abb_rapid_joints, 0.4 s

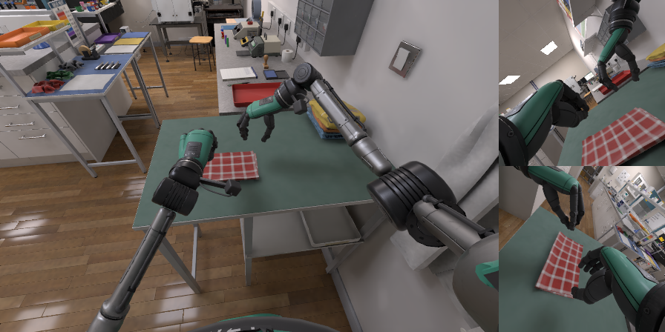R joints 54 20 -30 67 74 -82 -54, 578 -98 1035, 3 11 -99, 24 96 11, 42, tips 15 18 124, 21 75 125, 4 75 125, -13 76 121, -28 78 109. L joints 6 11 -30 118 -23 -40 33, 524 30 1054, 69 -15 -71, -69 15 -71, 0, tips 15 -43 124, 22 -51 126, 4 -50 125, -13 -51 122, -28 -53 109. Torso joints 364. Base. Head -8 45. Camera 92 -11 1423, 68 -10 -72, -14 -99 0
T_ROB_R: MoveAbsJ [53.7,20.5,-30.5,67.5,73.7,-82.4,-53.6], vmax, fine, tool0;
T_ROB_R: g_MoveTo 41.9;
T_ROB_R: Set_thumb [14.6,18.3,124.4];
T_ROB_R: Set_index [21.3,75.5,125.2];
T_ROB_R: Set_middle [3.7,75.0,124.8];
T_ROB_R: Set_ring [-12.6,75.8,121.4];
T_ROB_R: Set_little [-27.8,78.0,109.2];
T_ROB_L: MoveAbsJ [5.7,10.9,-29.5,118.1,-23.2,-40.2,32.6], vmax, fine, tool0;
T_ROB_L: g_MoveTo 0.0;
T_ROB_L: Set_thumb [14.6,-42.6,123.7];
T_ROB_L: Set_index [21.9,-51.4,125.8];
T_ROB_L: Set_middle [3.6,-49.9,125.1];
T_ROB_L: Set_ring [-12.5,-51.1,121.7];
T_ROB_L: Set_little [-27.5,-53.0,109.4];
Set_torso [364.3];
Set_base [0.0,0.0,0.0];
Set_head [-8.0,45.0];

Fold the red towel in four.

T_ROB_R: MoveAbsJ [53.5,20.7,-30.4,68.0,73.8,-82.5,-53.5], vmax, fine, tool0;
T_ROB_R: g_MoveTo 41.7;
T_ROB_R: Set_thumb [14.7,18.1,124.4];
T_ROB_R: Set_index [21.3,74.9,125.1];
T_ROB_R: Set_middle [3.8,75.0,124.8];
T_ROB_R: Set_ring [-12.6,75.9,121.3];
T_ROB_R: Set_little [-27.7,77.4,109.2];
T_ROB_L: MoveAbsJ [5.3,10.1,-29.1,118.1,-23.0,-39.9,31.5], vmax, fine, tool0;
T_ROB_L: Set_thumb [15.3,-45.1,122.5];
T_ROB_L: Set_index [21.5,-48.3,124.6];
T_ROB_L: Set_middle [3.8,-48.7,124.4];
T_ROB_L: Set_ring [-12.5,-50.4,121.7];
T_ROB_L: Set_little [-27.5,-52.9,109.4];
Set_torso [359.5];
Set_base [0.1,0.0,0.0];
